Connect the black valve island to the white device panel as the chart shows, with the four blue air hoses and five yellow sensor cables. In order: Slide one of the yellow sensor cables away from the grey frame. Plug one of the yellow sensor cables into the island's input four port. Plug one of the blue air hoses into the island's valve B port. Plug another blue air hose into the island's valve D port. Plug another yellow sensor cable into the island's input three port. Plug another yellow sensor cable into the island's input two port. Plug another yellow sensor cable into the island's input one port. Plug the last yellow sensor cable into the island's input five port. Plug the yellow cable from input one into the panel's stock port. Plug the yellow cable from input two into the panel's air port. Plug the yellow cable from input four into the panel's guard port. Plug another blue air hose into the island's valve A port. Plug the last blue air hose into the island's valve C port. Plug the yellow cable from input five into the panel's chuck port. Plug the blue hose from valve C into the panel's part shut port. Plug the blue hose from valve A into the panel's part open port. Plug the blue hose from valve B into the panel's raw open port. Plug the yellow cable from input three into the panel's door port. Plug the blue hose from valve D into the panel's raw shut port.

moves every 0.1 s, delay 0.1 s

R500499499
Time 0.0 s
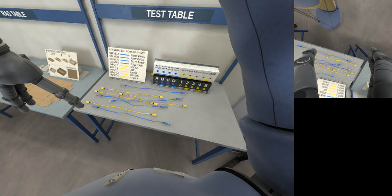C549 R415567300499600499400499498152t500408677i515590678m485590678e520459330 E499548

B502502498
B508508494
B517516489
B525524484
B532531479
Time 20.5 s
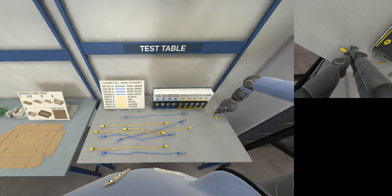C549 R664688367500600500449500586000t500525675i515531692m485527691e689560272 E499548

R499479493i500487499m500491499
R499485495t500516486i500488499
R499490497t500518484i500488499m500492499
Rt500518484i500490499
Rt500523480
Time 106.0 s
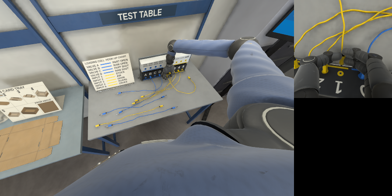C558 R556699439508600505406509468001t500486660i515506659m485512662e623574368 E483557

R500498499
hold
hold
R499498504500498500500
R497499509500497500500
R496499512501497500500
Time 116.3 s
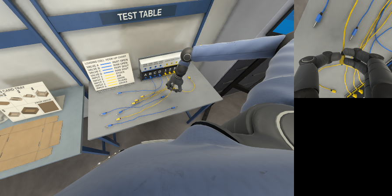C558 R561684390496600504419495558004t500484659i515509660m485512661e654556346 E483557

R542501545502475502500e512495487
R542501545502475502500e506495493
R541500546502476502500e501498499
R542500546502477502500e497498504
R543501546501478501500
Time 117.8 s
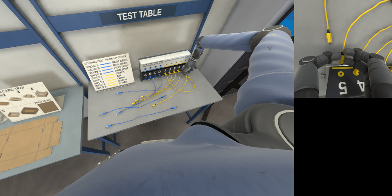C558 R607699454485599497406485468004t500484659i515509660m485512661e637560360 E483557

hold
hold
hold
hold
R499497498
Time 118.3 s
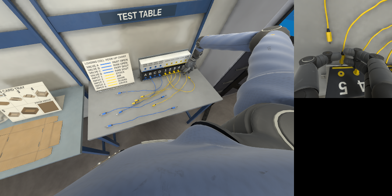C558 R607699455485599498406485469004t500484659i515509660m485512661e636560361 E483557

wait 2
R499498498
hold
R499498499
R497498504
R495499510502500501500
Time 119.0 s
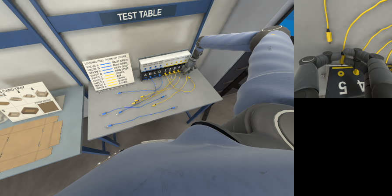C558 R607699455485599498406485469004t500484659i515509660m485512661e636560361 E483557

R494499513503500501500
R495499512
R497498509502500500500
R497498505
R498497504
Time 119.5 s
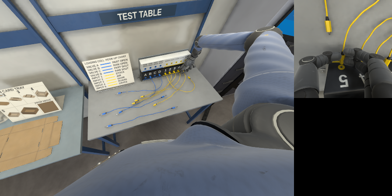C558 R605699461484599501406485468004t500484659i515509660m485512661e633561363 E483557

R497497505
R497498506
R496498508t500523484i500482488m500479487
R496497510
R495497511
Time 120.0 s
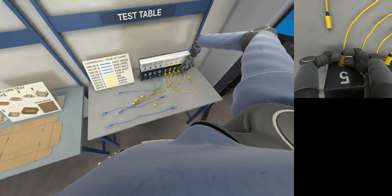C558 R604699465484599501406485468003t500485659i515510661m485512661e630562366 E483557

R495498509
hold
R497498504
R498498502
R498498500
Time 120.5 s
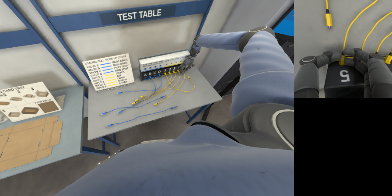C558 R604699466484599501406486468003t500485659i515510661m485513661e628563367 E483557

R498498500
R497498500
R497498500
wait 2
R498498499500500501500t500520486i500484489m500481488
R498498497t500509493i500496495m500493494
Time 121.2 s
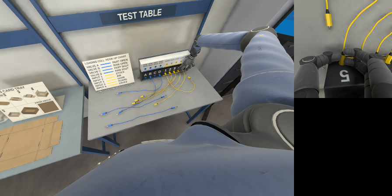C558 R604699465484599501406486468003t500485659i515509661m485512661e629562366 E483557

Rt500495499i500509499m500506498
Rt500489501i500514500m500511499
R499496498499500501500t500488502i500515501m500512500
R500495498t500491501i500509501m500508501
R500494498t500498499i500503500m500503500
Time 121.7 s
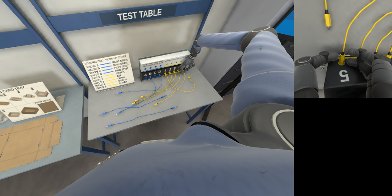C558 R604698465483598501406484469025t500475660i515523660m485523660e630562365 E483557

R500493498
R501487496e498495503
R504480493
R510474488
R516473482500499498500
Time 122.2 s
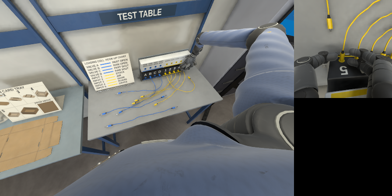C558 R605692463483598501406484468027t500475658i515524660m485524660e633558363 E483557

R524481473501496494500
R528493468501494490500
R526504471501495490500
R520510477501496492500
R514512484
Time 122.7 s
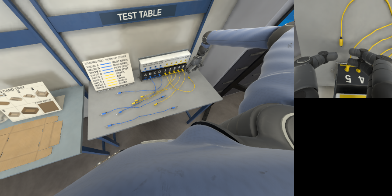C558 R619688450496600503408497461027t500475658i515524660m485524660e646552353 E483557

R508510490500499498500e499503501
R504505494
R501500496
hold
hold
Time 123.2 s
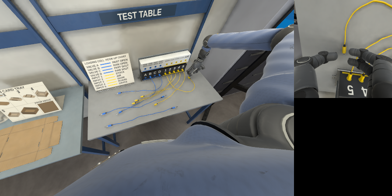C558 R622692446499600503408500460027t500475658i515524660m485524660e649552351 E483557

hold
R499503499
R498509498499500499500
R498514497
R498518497499500499500
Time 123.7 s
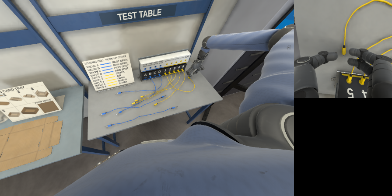C558 R622695446499600502408500460027t500475658i515524660m485524660e647553352 E483557

R498520497
R498520497
R499516498500500500500
R499512498
R499507498
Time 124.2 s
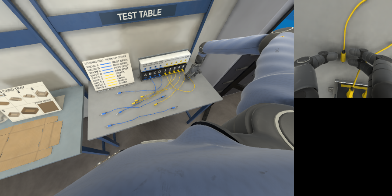C558 R622706445500600500408500460027t500475658i515524660m485524660e644559355 E483557

R499503499
R499500499
hold
hold
Rt500506500i500495500m500495500
hold
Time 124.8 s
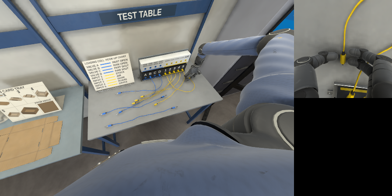C558 R622708445500600500408500460027t500475658i515524660m485524660e643560355 E483557

R499498499501501500500i500495500
Rt500503500i500495500m500495500
Rt500502500i500495500m500495500
R499498498501500501500t500502500i500495500m500495500
Rt500503500i500495500m500495500
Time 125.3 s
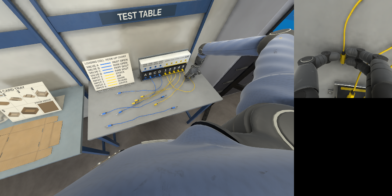C558 R621708445500600501408500461013t500481659i515517660m485517660e643561355 E483557

R500498498500500500500t500504500i500495500m500495500
Rt500504500i500495500m500495500
Rt500499500i500495500m500501500
Rt500503498i500497498m500496498
R500494498t500512492i500490494m500489494
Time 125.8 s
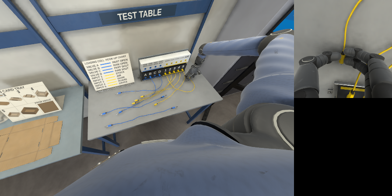C558 R621708445499600502408500461006t500483659i515510661m485513660e644561354 E483557

R499487498t500512493i500492495m500490495
R497476499t500512493i500492495m500490495e501491499
R494466499t500513493i500491495m500489495e502486499
R486456498500501499500m500488494e502482499
R478451498500502499500t500514492i500490494
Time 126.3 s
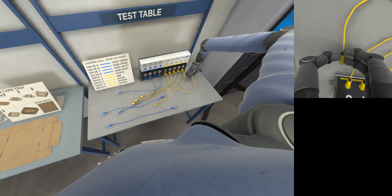C558 R620699445499600502408500461004t500484659i515509660m485513660e646556352 E483557

R469449497500502500500
R463450496499503500500t500515491i500489493m500486493
R459452493499503499500
R456455489499502499500e492483507
R453462485499502499500t500516490i500487493m500485492e491485508
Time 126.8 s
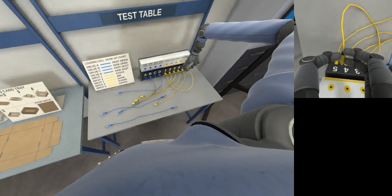C558 R602671443501600503406502465004t500485659i515510660m485513661e649546351 E483557

R453471487499502499500e488490511
R462491500499502500500t500517489i500487492m500484491e480498518
R472508515e473505524
R484515518t500518488i500486491e475507521
R492512514e483507514
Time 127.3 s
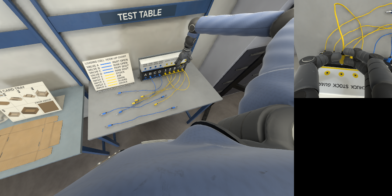C558 R582665444501600502405502468004t500485659i515509661m485512661e641542358 E483557

R497505506t500519487i500485490m500483490
R499499501
hold
Rt500520487i500484490m500482490
hold
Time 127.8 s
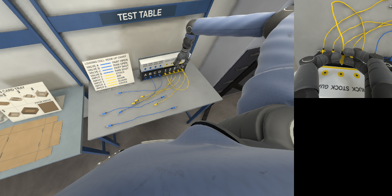C558 R581668447501600502405502468004t500485659i515509661m485512661e637543361 E483557

Rt500521486i500483489m500481489
hold
Rt500522485i500482489m500480488
R498498502
R496497508t500523484i500481488m500479488
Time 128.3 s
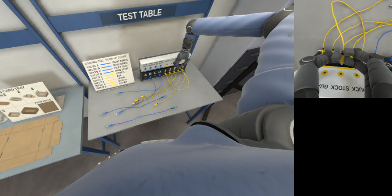C558 R581668447501600502405502468003t500485660i515509661m485513661e637543361 E483557

R494498513
R494498515499499499500
R495498512
R496497507t500524483i500481487m500478487
R498498504
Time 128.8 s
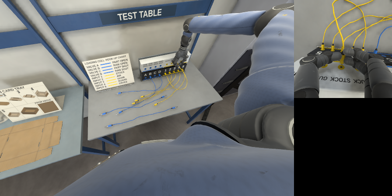C558 R579668454502600501406502467003t500485660i515509661m485512662e630543365 E483557

R499498504
R498498505
R496497507
R495498509
R495498511501500500500
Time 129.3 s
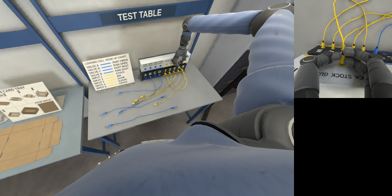C558 R578668457502600501406502467003t500486660i515509662m485513662e628544368 E483557

R495498510
R496498508
R497499506
R498499504
R498498502
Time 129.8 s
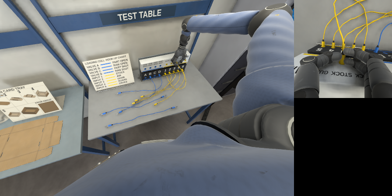C558 R578668459502600501406502467003t500486660i515509662m485513662e626544370 E483557

R498498500
hold
R498498500
hold
hold
R498499499t500521485i500483488m500481488
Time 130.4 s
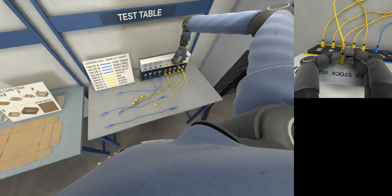C558 R578668458502600502406502467003t500486660i515509662m485512662e627544368 E483557

R499499498t500509492i500495494m500492494
R499498497500500499500t500495499i500509498m500506498
Rt500489501i500514499m500511499
R499496498t500488502i500515500m500512500
R499495498500500499500t500492500i500509501e495497503
R499494498t500498499i500503500m500503500
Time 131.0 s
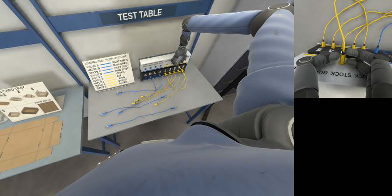C558 R578668457503600502406503467021t500477660i515521660m485521660e628544367 E483557

R499492498
R500484496m500499500
R499476492
R491469485501498500500
R481469476500495500500
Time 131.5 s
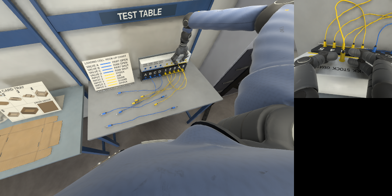C558 R578661456503600502406504467027t500475659i515524660m485524660e629539366 E483557

R466482466499490500500e502492498
R452496461499486500500e494497504
R446504459499483500500e490500507
R446507459499481500500e489502508
R449508459499479501500e487504509
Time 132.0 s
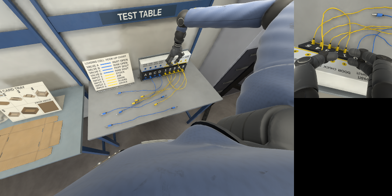C558 R558654439503600503415504448026t500475659i515524660m485524660e630535365 E483557

R450511459499478501500e485504510
R451515459499477501500e484506511
R452518459499476501500e480509513
R454522461499476502500e479511513
R456525462499476501500
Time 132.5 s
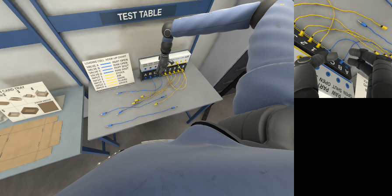C558 R531662417501600504444504418026t500475659i515524660m485524660e621537371 E483557

R456525461499476501500
R456525461499476501500
R455523461499476501500e468513515
R454521459499477501500e464512515
R453517459499478501500
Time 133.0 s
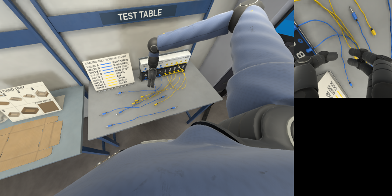C558 R510675399499600502482502402026t500475659i515524660m485524660e604544380 E483557

R453514458499479501500e457513514
R452513458499481501500e454510513
R453513459499484501500
R461514464499487500500
R469513472500491501500
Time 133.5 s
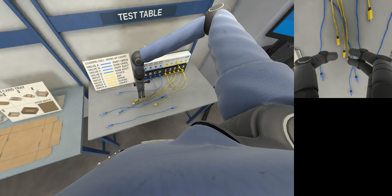C558 R484685377498600500522500402026t500475659i515524660m485524660e578550388 E483557

R478512481500494501500
R486510486
R492505492
R496502496
hold
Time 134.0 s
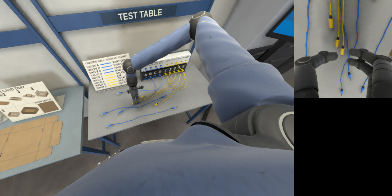C558 R471692365497600499534500406026t500475659i515524660m485524660e565556389 E483557

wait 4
R500499499
hold
hold
R499499499
hold
R499500499
R496503498
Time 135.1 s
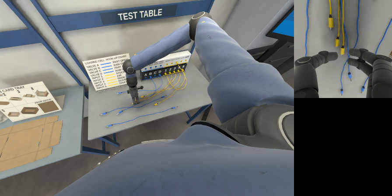C558 R470692365497600499534500406026t500475659i515524660m485524660e565557389 E483557

R493507497501501499500e490503501
R490511497501502499500
R488515497501503499500
R490520497500503498500
R492523497500502499500
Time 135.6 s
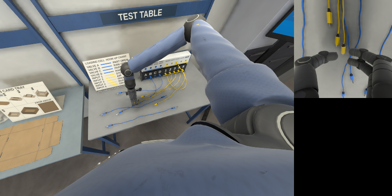C558 R467698364498600500531500405026t500475659i515524660m485524660e559560390 E483557

R495521497
R498516499
R499511499501500500500
R500507499
R501503499
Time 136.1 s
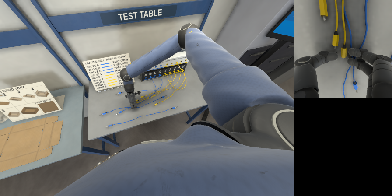C558 R465708364500600500529500404026t500475659i515524660m485524660e554568389 E483557

R503501500
R507501501
R509500502i500500501e508498500
R511500502
R511500502m500501500
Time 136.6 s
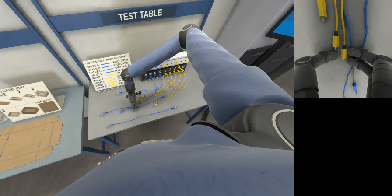C558 R467709365500600500529500404026t500475659i515523659m485523660e557568389 E483557

R509500502i500501502
R507500501
R502499499503500501500
R497498497506500502500
R496498496507500502500i500502502
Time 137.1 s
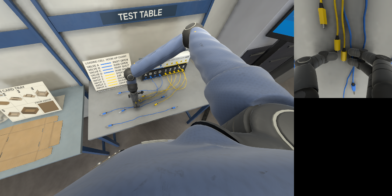C558 R471709366499600501529502404026t500475659i515523660m485523660e560567389 E483557

R497498497506500502500
R498498497m500501501
hold
R499499499501500500500
hold
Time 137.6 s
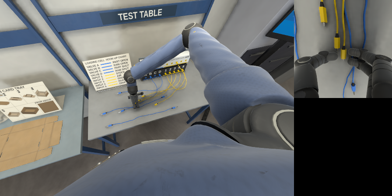C558 R470708365497600509529509405026t500475659i515523660m485524660e560567389 E483557

Ri500502501
hold
R499499498
R499494499499500500500i500502501
R499487499498499500500
R501479500496499500500i500501500m500499500
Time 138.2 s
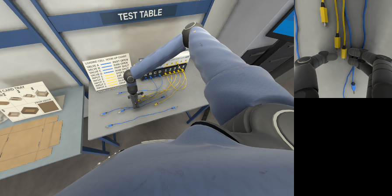C558 R470707365497600509529509405027t500475659i515524661m485524661e560567389 E483557

R503474500495499500500i500499499e511480501
R505474501495499499500e512481501
R506477502495499499500e515486500
R506483501e512491499
R505488501e510492500
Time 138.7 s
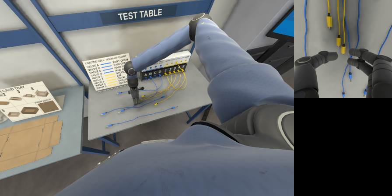C558 R472694366497600500531501405026t500475659i515524660m485523661e566558389 E483557

R503494500
R501497499
hold
hold
hold
hold
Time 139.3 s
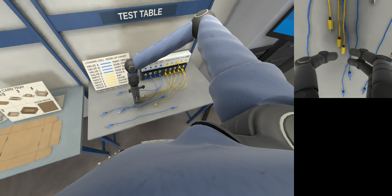C558 R473691367497600499531500405026t500475659i515524660m485523661e568554389 E483557

R497503498
R493507497500501499500
R489512496
R488516495501501499500
R490520495
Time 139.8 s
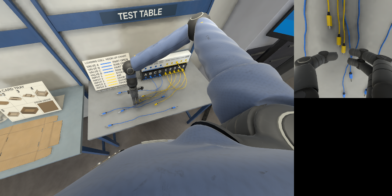C558 R470696366498600499530500405026t500475659i515524660m485523661e564557389 E483557

R492522496501500499500
R495521498
R497517498e496510499
R499511499
R500507498
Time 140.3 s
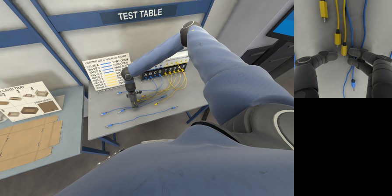C558 R467708365500600500530500404026t500475659i515524660m485523661e557566389 E483557

R502504499
R504500501
R508500502500500500500m500501500
R511500503
R512500503
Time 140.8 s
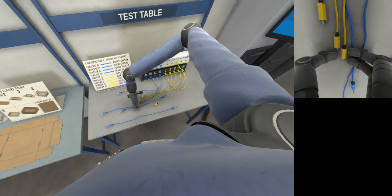C558 R470709366500600500530500404026t500475659i515523659m485523660e559567389 E483557

R512500502
R511500502i500501502
R508500501501500500500m500501500
R503499499503500501500
R498498498505500502500
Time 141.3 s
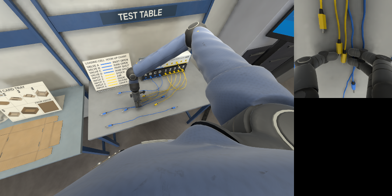C558 R475709367500600500529500404026t500475659i515523659m485523660e564567389 E483557

R496497497507500502500
R496497497507500502500i500502502
hold
hold
hold
